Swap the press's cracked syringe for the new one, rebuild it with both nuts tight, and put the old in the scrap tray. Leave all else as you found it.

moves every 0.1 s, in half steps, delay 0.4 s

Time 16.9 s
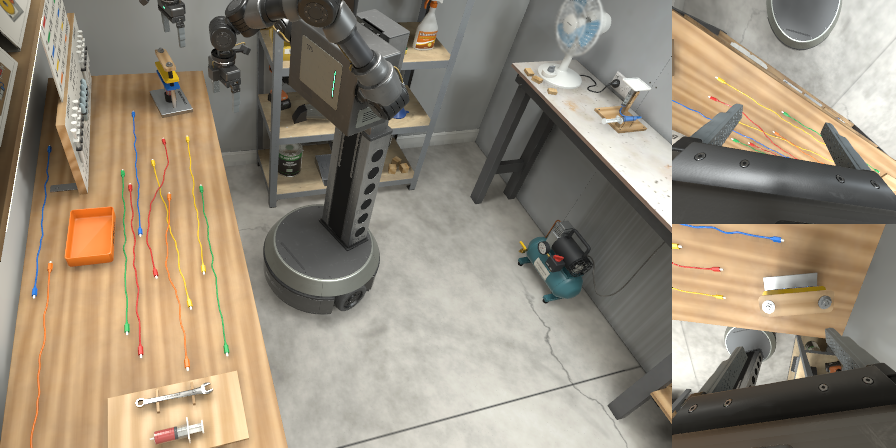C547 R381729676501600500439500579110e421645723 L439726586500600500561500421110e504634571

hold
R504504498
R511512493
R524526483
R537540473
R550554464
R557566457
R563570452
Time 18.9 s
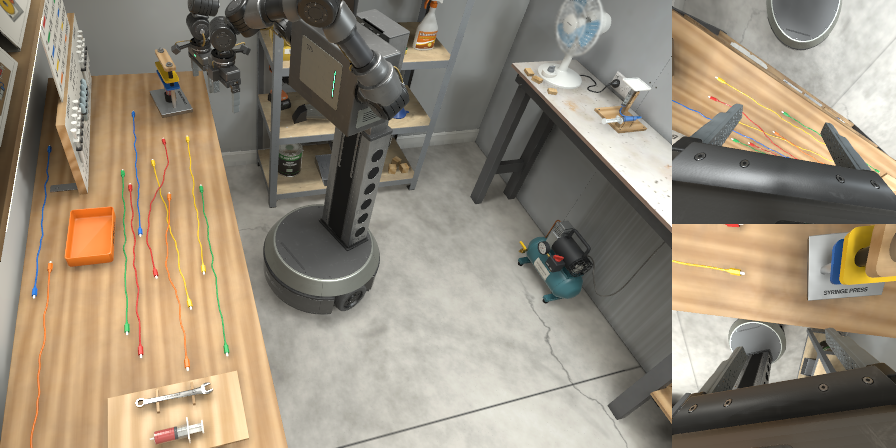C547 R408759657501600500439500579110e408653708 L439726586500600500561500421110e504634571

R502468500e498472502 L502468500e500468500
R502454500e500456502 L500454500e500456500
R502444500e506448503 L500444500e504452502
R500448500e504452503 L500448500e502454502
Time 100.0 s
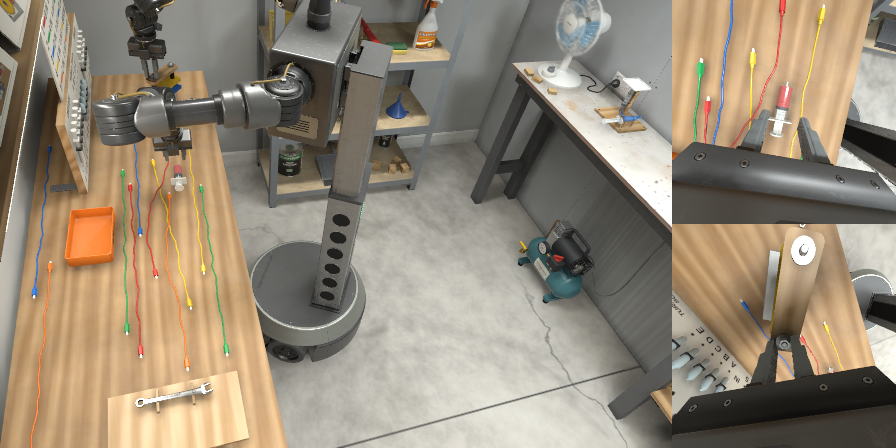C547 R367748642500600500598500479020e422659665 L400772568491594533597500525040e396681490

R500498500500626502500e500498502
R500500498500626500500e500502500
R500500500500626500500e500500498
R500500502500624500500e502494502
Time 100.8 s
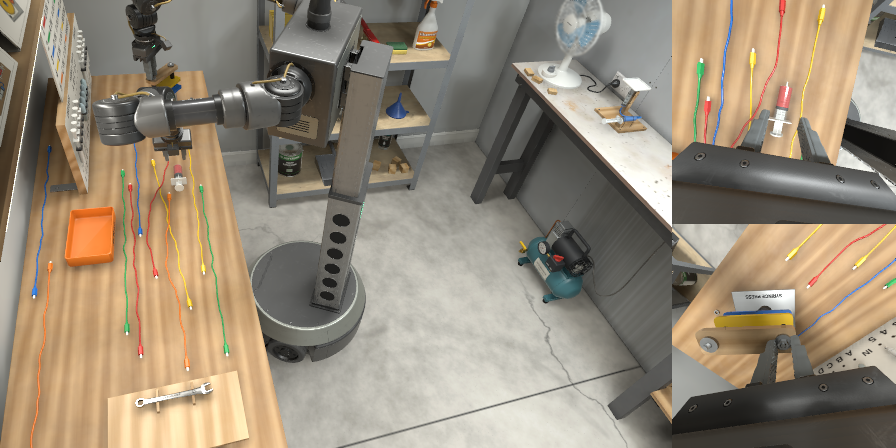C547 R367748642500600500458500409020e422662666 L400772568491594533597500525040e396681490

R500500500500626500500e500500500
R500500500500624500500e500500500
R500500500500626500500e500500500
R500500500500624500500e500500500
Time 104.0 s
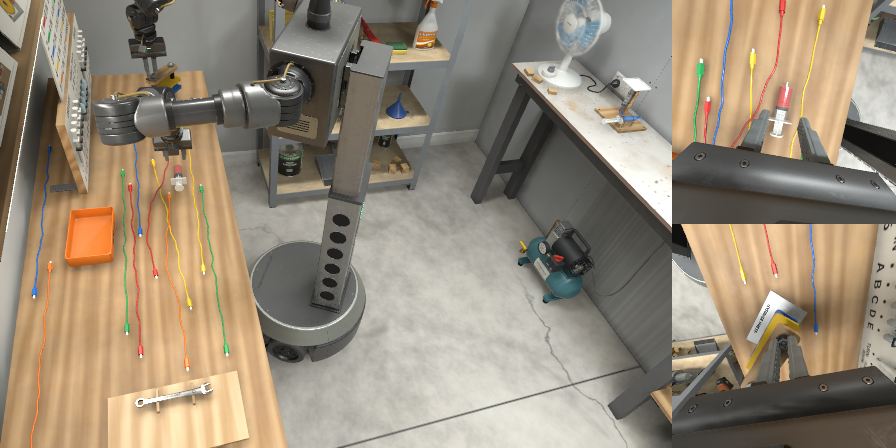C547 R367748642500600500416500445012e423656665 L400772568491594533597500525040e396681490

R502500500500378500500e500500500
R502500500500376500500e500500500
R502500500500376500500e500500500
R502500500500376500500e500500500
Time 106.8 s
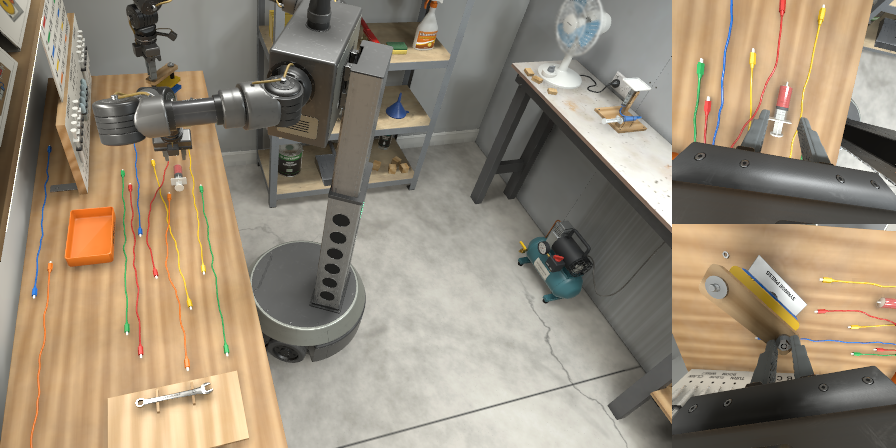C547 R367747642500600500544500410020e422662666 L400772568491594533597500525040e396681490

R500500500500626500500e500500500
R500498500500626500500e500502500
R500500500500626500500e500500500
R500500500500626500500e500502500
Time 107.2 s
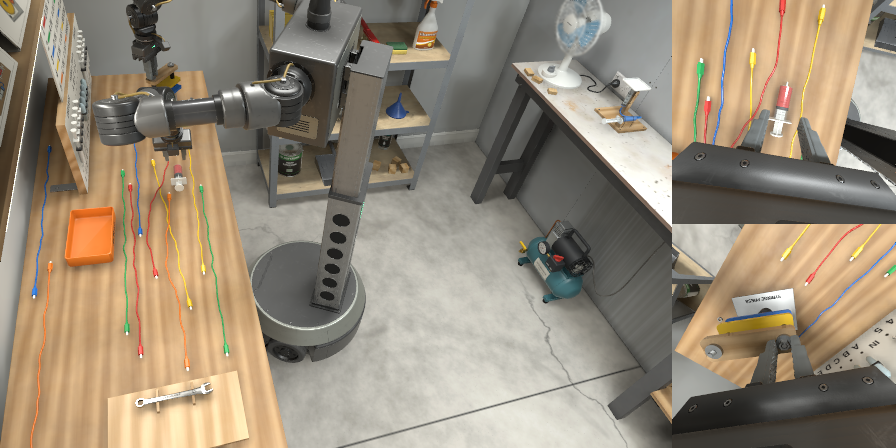C547 R367748642500600500449500414020e422661666 L400772568491594533597500525040e396681490

R500498500500626500500e500500500
R502500500500626500500e500502502
R502500500500626500500e500498500
R500500500500626500500e500500498
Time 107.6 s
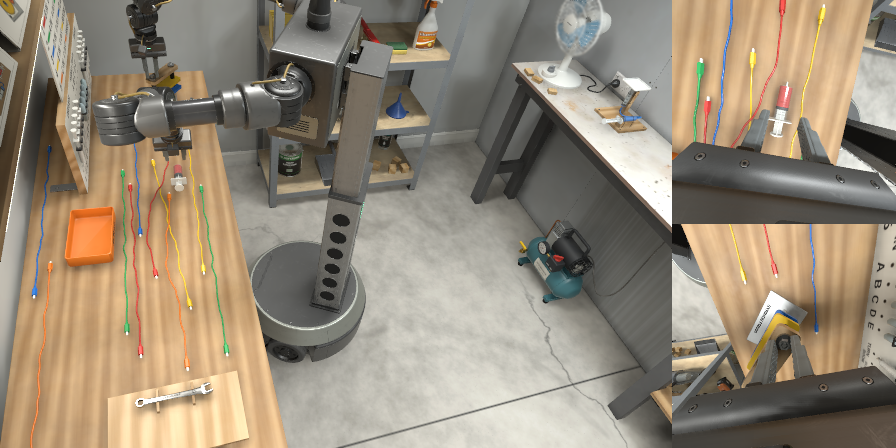C547 R367747642500600500401500486020e422662666 L400772568491594533597500525040e396681490

R500500500500624500500e500500500
R500500500500626500500e500500498
R502500500500618500500e500500500
R500500500500576500500
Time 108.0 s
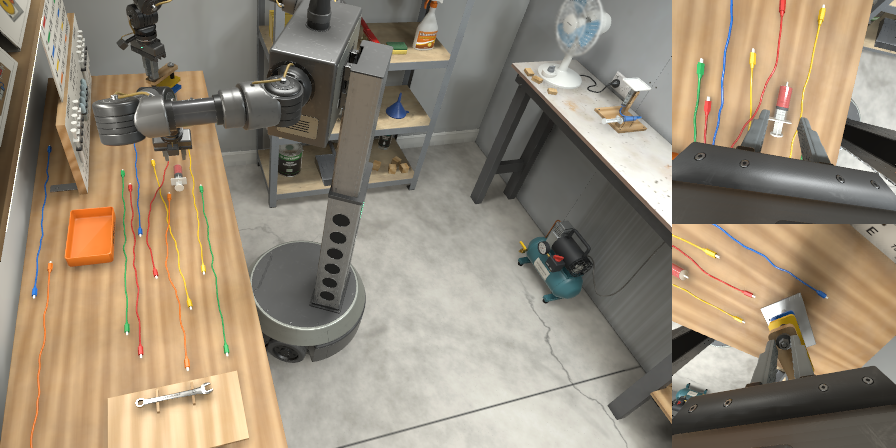C547 R367747642500600500420500560020e422662667 L400772568491594533597500525040e396681490

R500500500500530500500
hold
hold
hold
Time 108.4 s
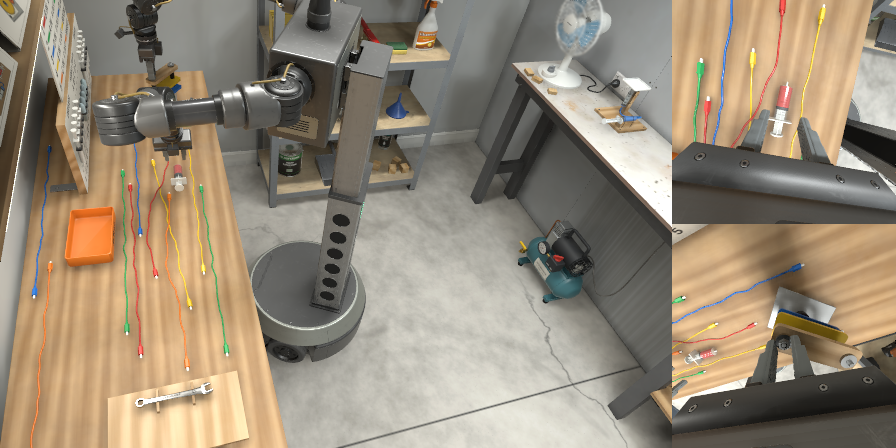C547 R367747642500600500495500600020e422662666 L400772568491594533597500525040e396681490

R500498500500500500488
hold
hold
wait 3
R502500500500494500495
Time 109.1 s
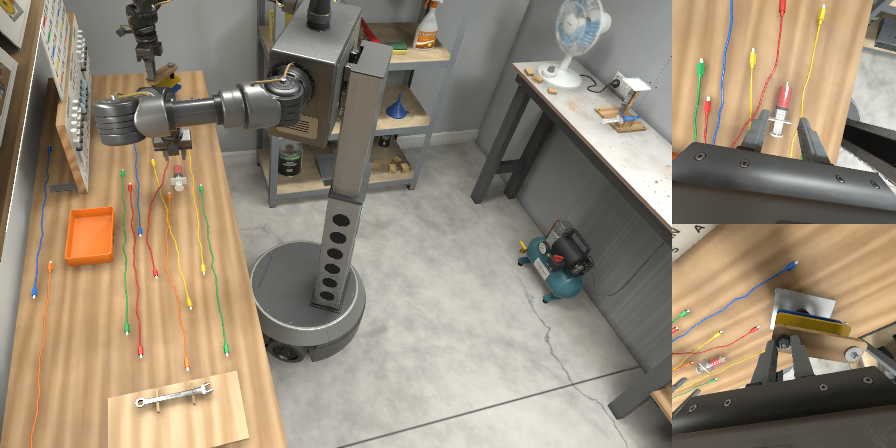C547 R367747642500600500497500600017e422662666 L400772568491594533597500525040e396681490

R502500500500470500500
R502500500500440500500
R502500500500410500500e506474497
R500500500500390500500
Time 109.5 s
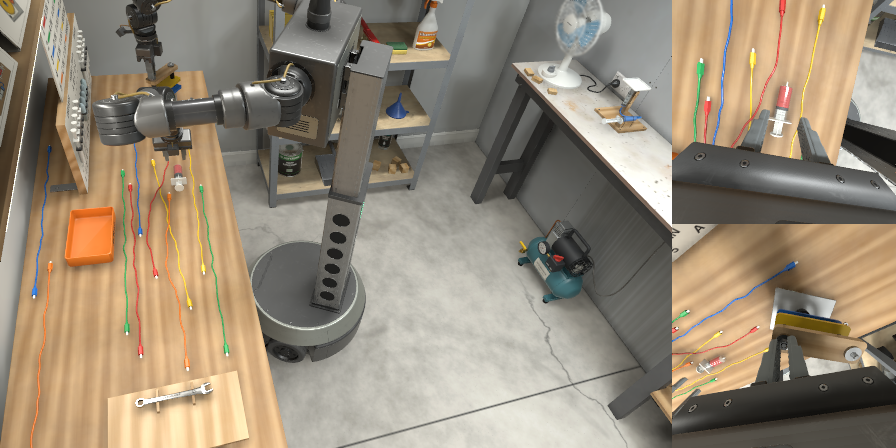C547 R367747642500600500497500600012e422662666 L400772568491594533597500525040e396681490

R500500500500378500500
R500500500500376500500e503484496
R502500500502378500500e502494498
R502500500502376500500e500500498
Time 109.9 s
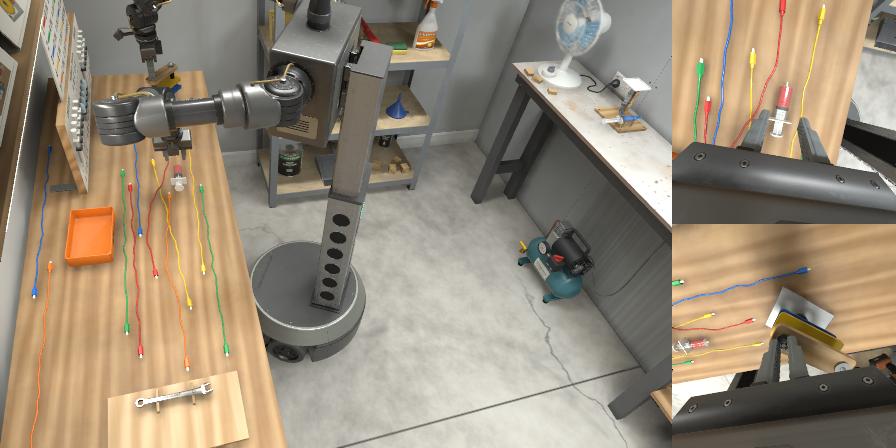C547 R367747642500600500451500587012e422658665 L400772568491594533597500525040e396681490

R502500500500376500500e498502496
R502500500500376500500e500500500
R502500500500378500500e500498498
R502500500500376500500e500498498
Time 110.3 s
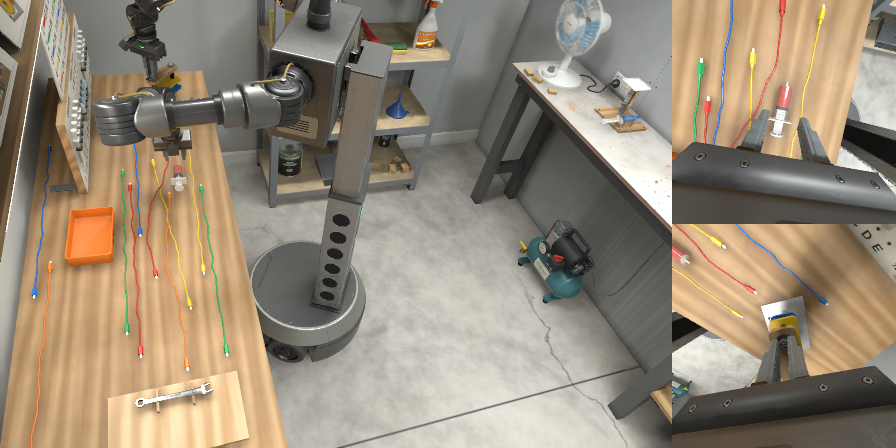C547 R367747642500600500402500518012e423656665 L400773568491594533597500525040e396681490

R502500500500376500500e500498500
R502500500500378500500e500500500
R502500500500378500500e498504500
R502500500502376500500e500502500
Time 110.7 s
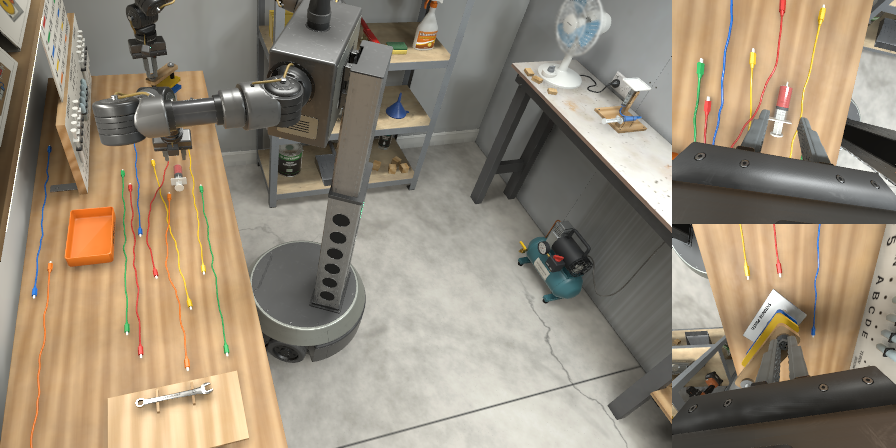C547 R367747642500600500423500436012e423656664 L400772568491594533597500525040e396681490

R502500500500376500500e500500500
R502500500500374500500e500500500
R502500500500376500500e498504500
R502500500500376500500e498504500
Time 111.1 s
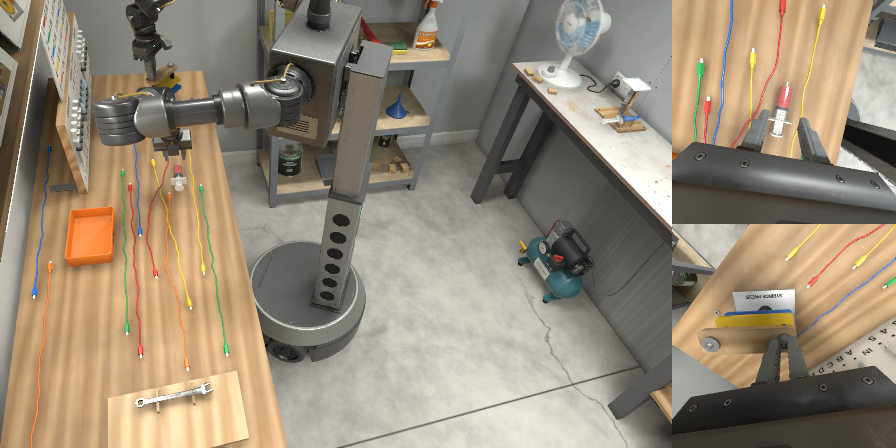C547 R367747642500600500500500400012e423656664 L400772568491594533597500525040e396681490

R502500500500376500500e500498498
R502500500500378500500e500498498
R502500500502384500500e498504498
R502500500500394500500
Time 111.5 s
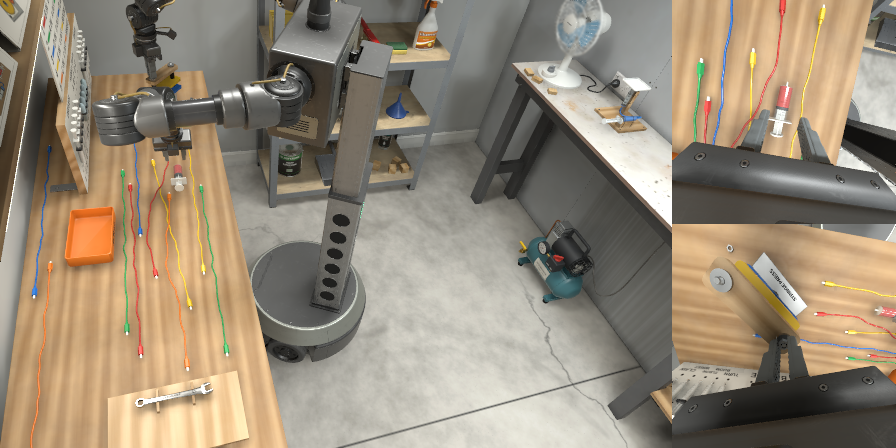C547 R367747642500600500577500437012e423656665 L400772568491594533597500525040e396681490

R502500500500414500500
R502500500500436500510
R502500500500466498508
hold
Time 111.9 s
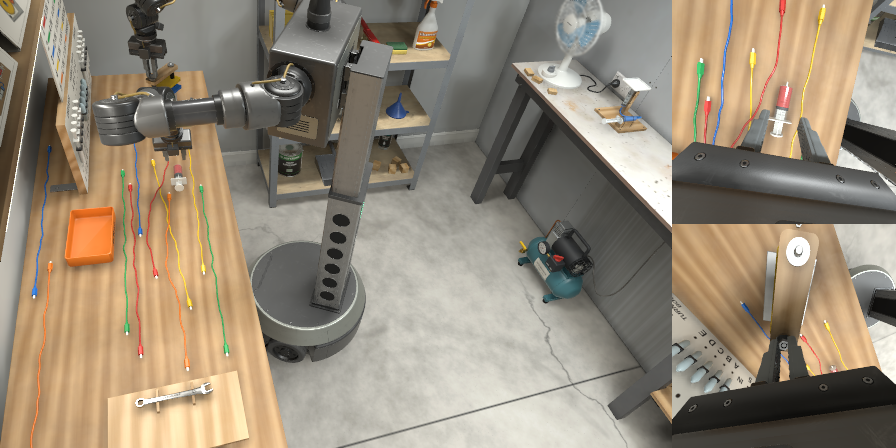C547 R367747642500600500599500516012e423655665 L400772568491594533597500525040e396681490

R500500500500498500500
R500500502500506502500
R500500502500536500500
R500500500500572500500
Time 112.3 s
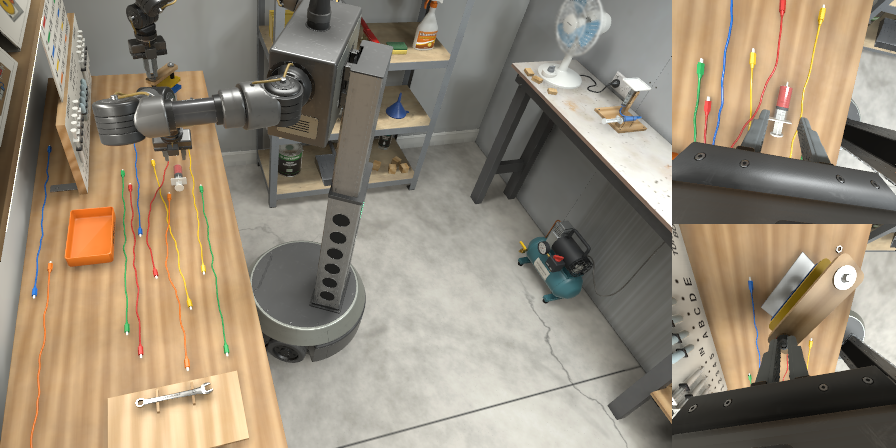C547 R367747642500600500585500552020e423654663 L400773568491594533597500525040e396681490

R498500500500602500500
R500500500500616500500
R500500500500624500500
R502500500500624500500
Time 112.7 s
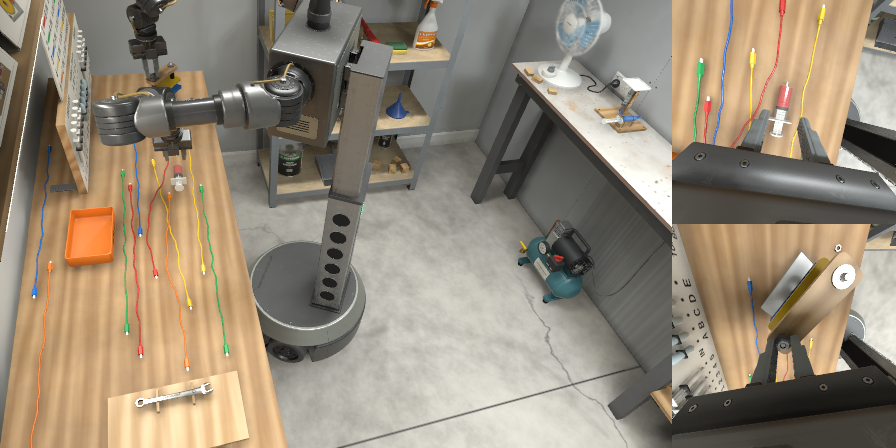C547 R368747642500600500590500544020e423654664 L400772568491594533597500525040e396681490

R502500502500624500500e496516502
R500500500500624500500e500502500
R500500498500626500500e500500496
R500498498500624500500e500500498
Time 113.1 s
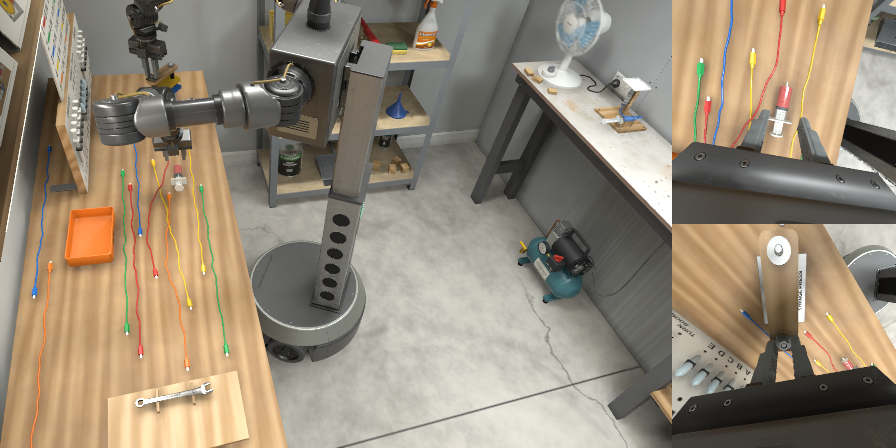C547 R367747642500600500590500457020e422661666 L400772568491594533597500525040e396681490

R500498500500626500500e500502502
R500500502500626500500e500500502
R502502502500626500500e500500502
R502500500500624500500e500498498
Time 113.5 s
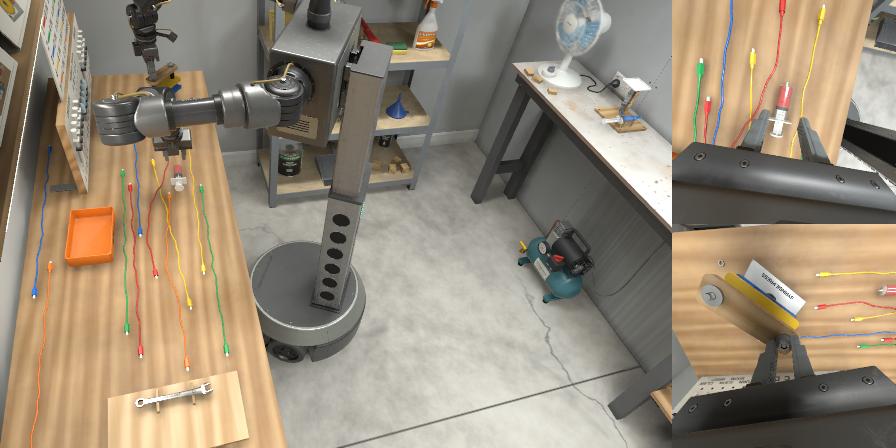C547 R367747642500600500524500403020e422661666 L400772568491594533597500525040e396681490

R500498498500626500500e500502498
R500498498500626500500e500502500
R500500500500624500500e500500502
R500502502500624500500e500500500
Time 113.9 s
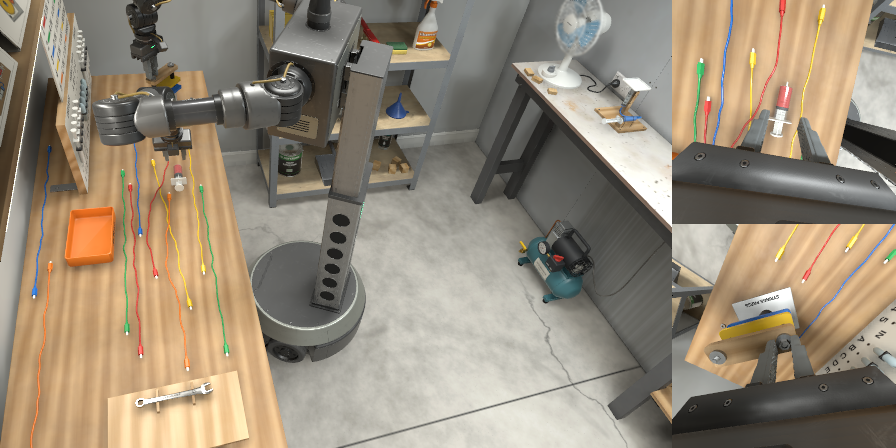C547 R367747642500600500440500420020e422661666 L400772568491594533597500525040e396681490

R500500502500626500500e500498498
R502500500500626500500e500498498
R502498498500624500500e500500502
R500500500500626500500e500502502
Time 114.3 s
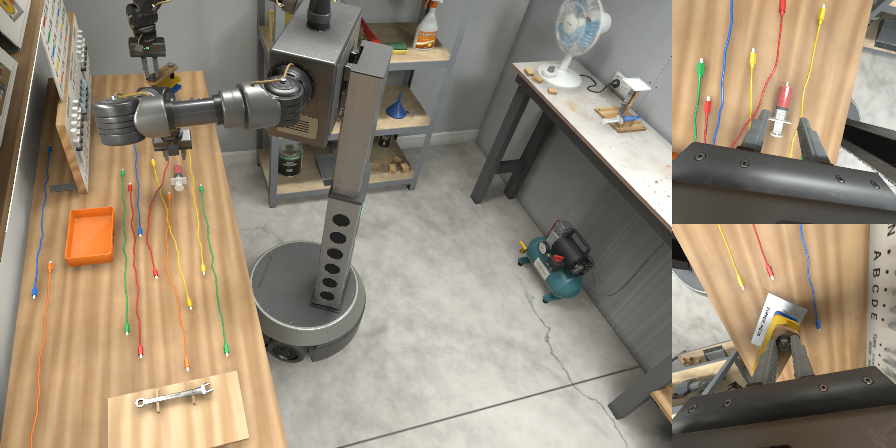C547 R367747642500600500400500497020e422661666 L400772568491594533597500525040e396681490

R500500500500628500500e500500500
R500502502500618500500e502496500
R500500500500576500500
R500498500
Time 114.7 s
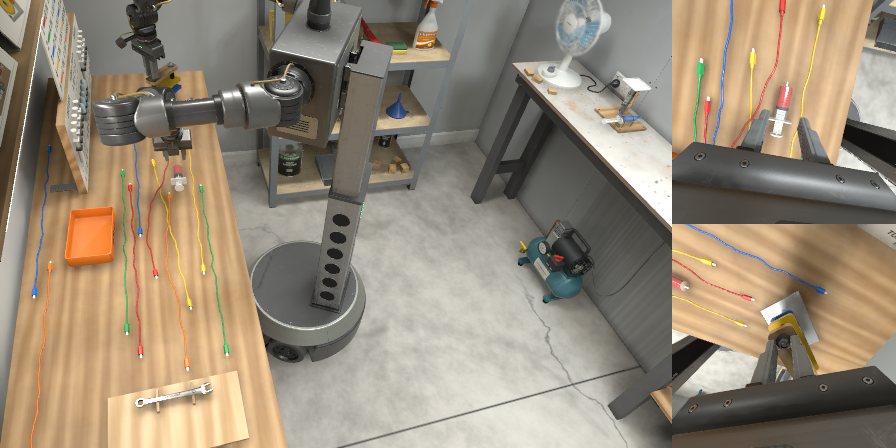C547 R367747642500600500435500576020e422661666 L400772568491594533597500525040e396681490

hold
hold
hold
R500500500500500500488
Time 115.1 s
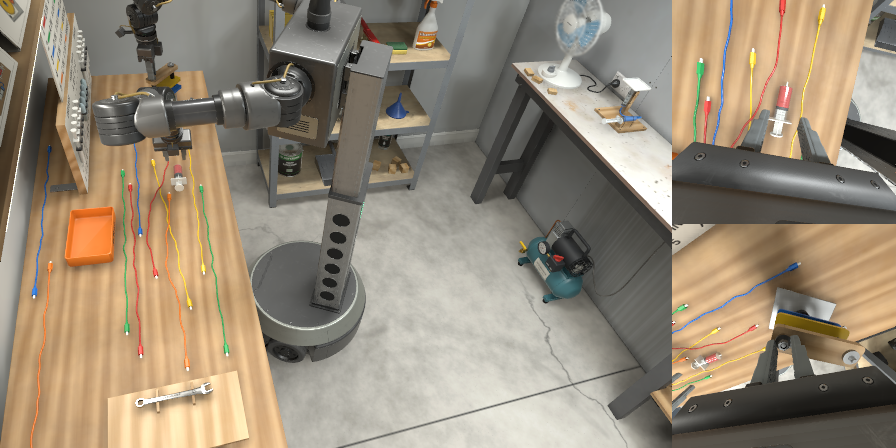C547 R367747642500600500497500600020e422661666 L400772568491594533597500525040e396681490

hold
hold
hold
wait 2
R502500500500496500495
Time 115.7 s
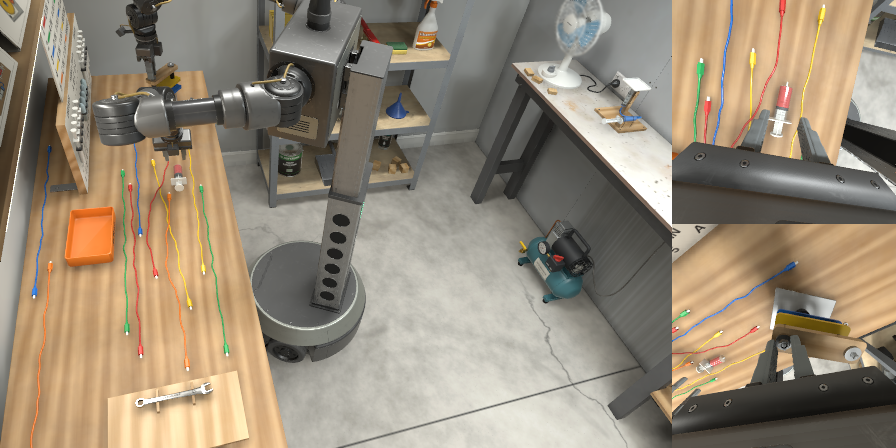C547 R367747642500600500497500600012e422661666 L400772568491594533597500525040e396681490

R502500500500472500500
R502500500500440500500
R500500500500410500500e505474495
R500500500500390500500
R502500500500380500500e503480494
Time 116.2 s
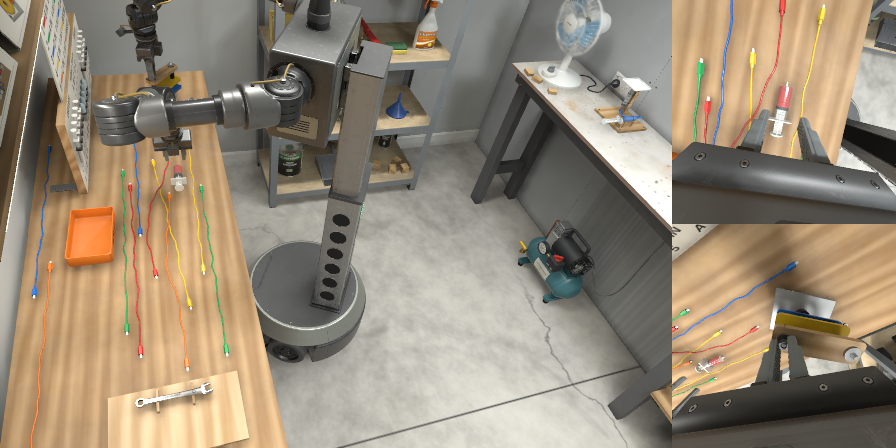C547 R367747642500600500490500599012e422661666 L400772568491594533597500525040e396681490

R502500500500376500500e502494500
R502500500502374500500
R502500500500376500500e500498498
R502500500500376500500e498504500
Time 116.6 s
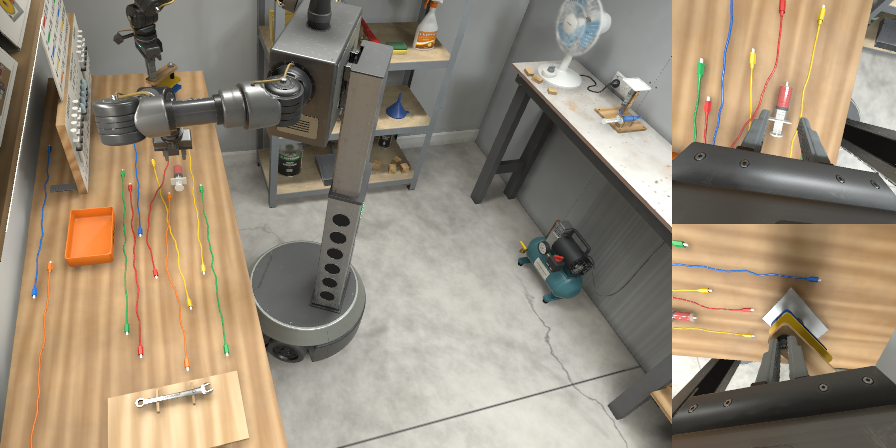C547 R367747642500600499426500567012e423656665 L400772568491594533597500525040e396681490

R502500500500378500500e500502504
R502500500500378500500e500500500
R502500500500378500500e500500500
R502500500500376500500e500500500
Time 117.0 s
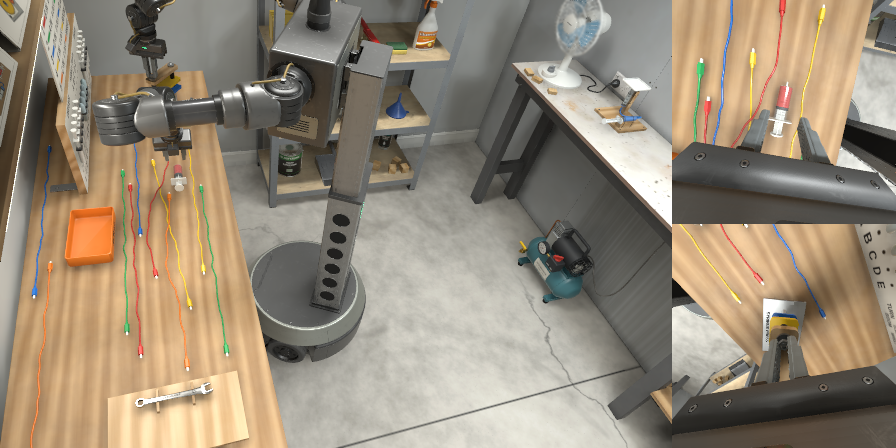C547 R367747642500600500401500485012e423656664 L400772568491594533597500525040e396681490

R502500500500376500500e500500500
R502500500500376500500e500500500
R502500500500376500500e498504500
R502500500502376500500e500502500
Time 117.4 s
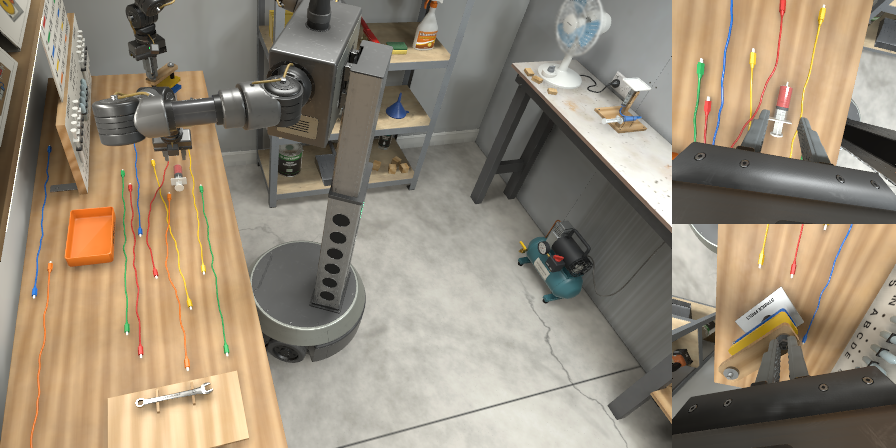C547 R367747642500600500448500415012e423656664 L400773568491594533597500525040e396681490

R502500500500376500500e500500500
R502500500500376500500e500500500
R502500500500376500500e500498500
R502500500500376500500e498502500
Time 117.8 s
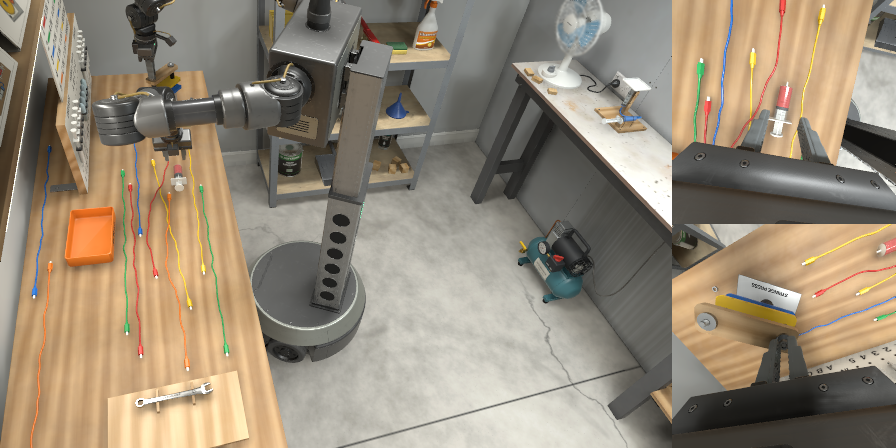C547 R367747642500600500533500406012e423656664 L400772568491594533597500525040e396681490

R502500500500378500500e498502498
R502500500500384500500e500498498
R500500500502394500500
R500500500502412500500
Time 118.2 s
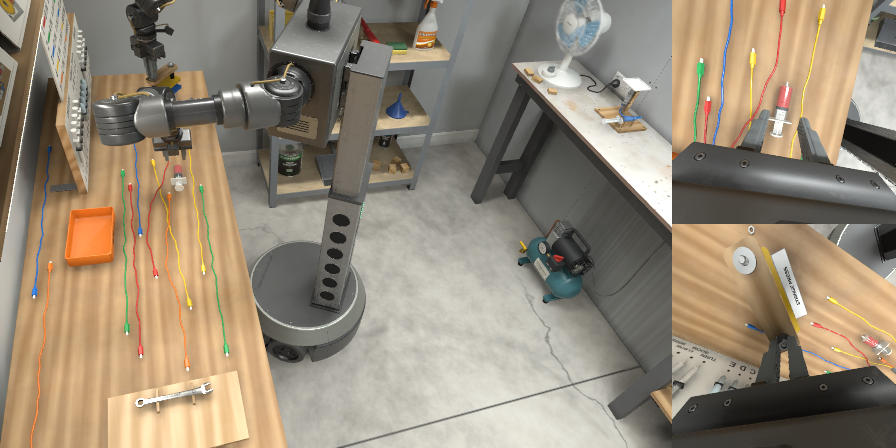C547 R367747642500600500594500465012e423655664 L400772568491594533597500525040e396681490

R502500500500434500510
R502500500500464500508
hold
hold
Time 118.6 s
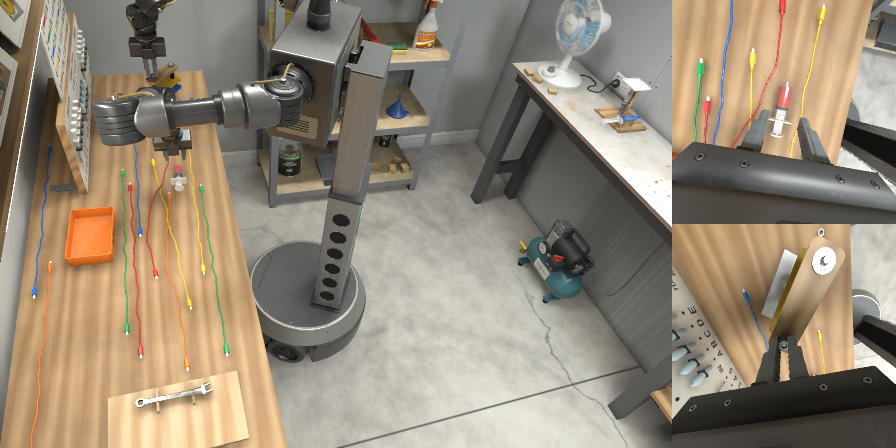C547 R367747642500600500592500538012e423653663 L400772568491594533597500525040e396681490

R500498500500506500500
R498498500500536500500
R500500500500572500500
R500500502500600500500
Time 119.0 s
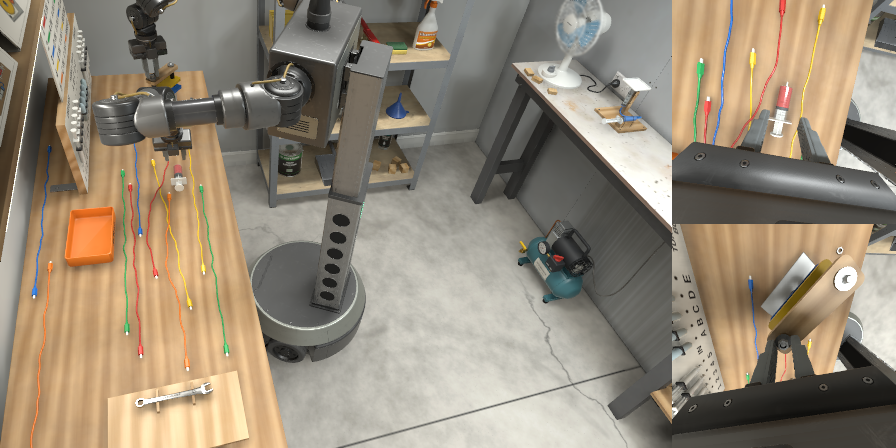C547 R367747642500600500585500553020e424652663 L400772568491594533597500525040e396681490

R500500502500616500500
R500500502500622500500
R500500500500626500500
R502500500500624500500
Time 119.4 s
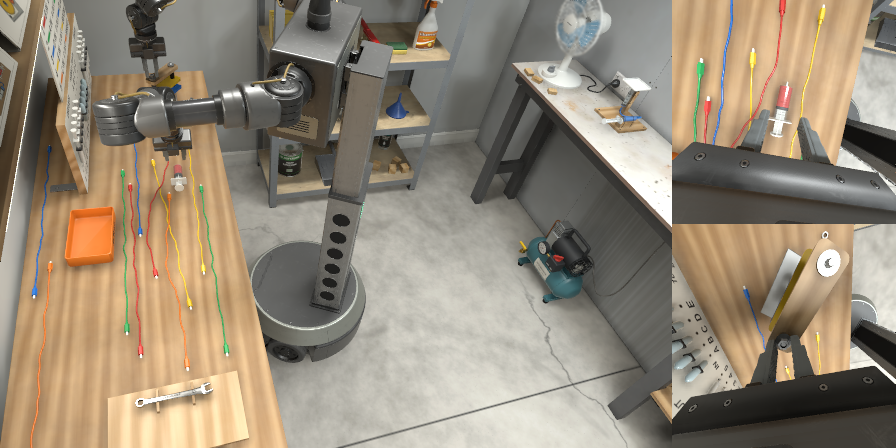C547 R367747642500600500599500511020e423655664 L400772568491594533597500525040e396681490

R502500500500624500500e499514506
R500500502500626500500e500502502
R500500500500624500500e500496496
R500500498500624500500e500500498
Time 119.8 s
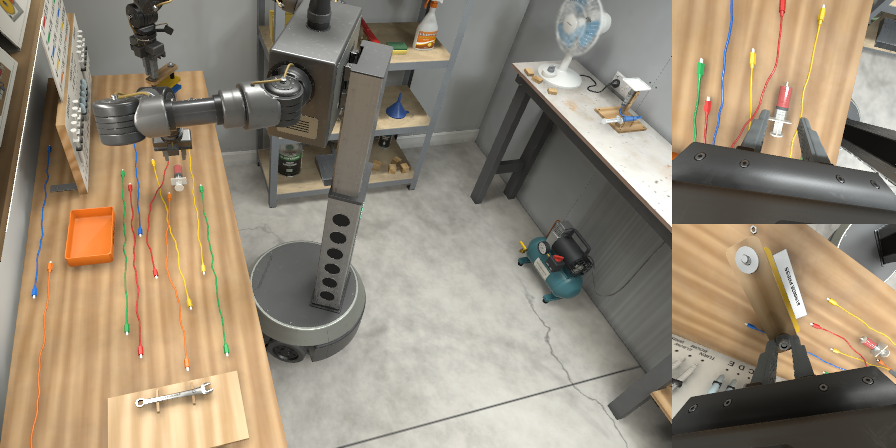C547 R367747642500600500579500439020e422659666 L400772568491594533597500525040e396681490

R500498498500626500500e500500498
R500500500500626500500e502498504
R500500500500626500500e500500500
R502500500500626500500e500500502
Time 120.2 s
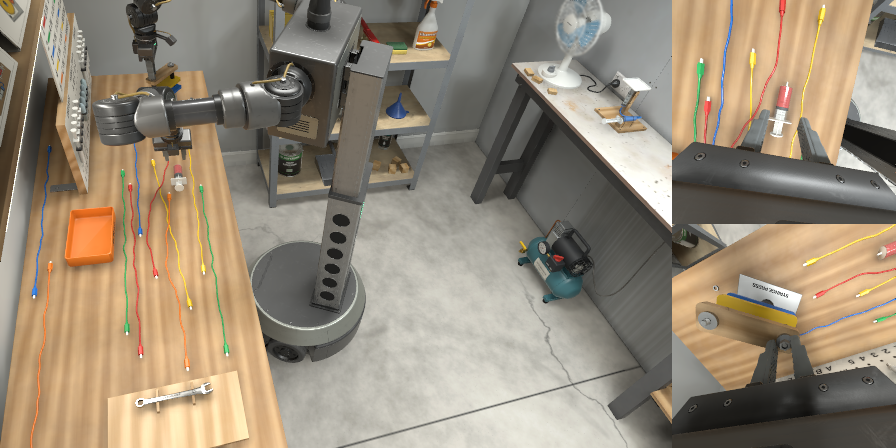C547 R367747642500600500491500400020e422661666 L400772568491594533597500525040e396681490

R502500500500626500500e500500502
R500500500500626500500e502498504
R500500500500626500500e500500498
R500498500500626500500e500500500
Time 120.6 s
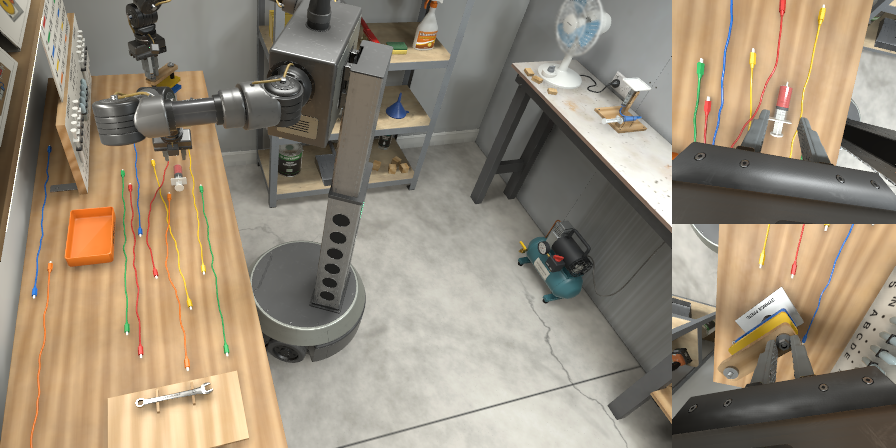C547 R367747642500600500423500436020e422661666 L400772568491594533597500525040e396681490

R500498500500626500500e500500500
R500500500500626500500e500502500
R502500500500626500500e500502500
R500500500500626500500e500500498
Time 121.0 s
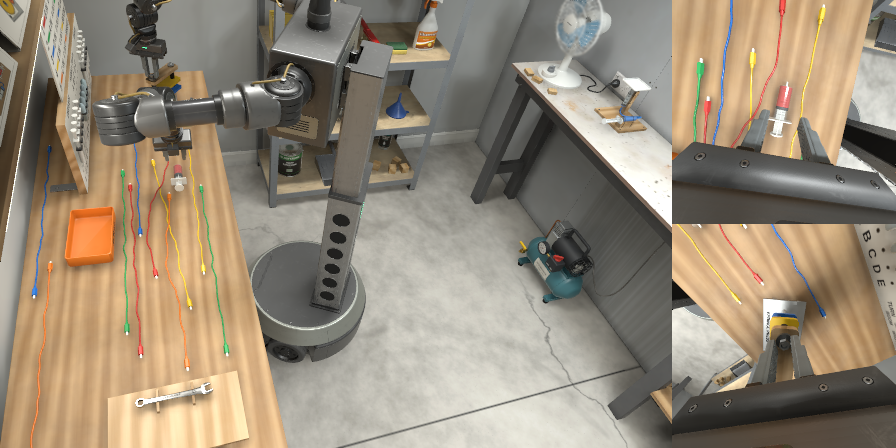C547 R367747642500600500402500519020e422661666 L400773568491594533597500525040e396681490

R500500502500618500500e500500500
R500500500500576500500
hold
hold
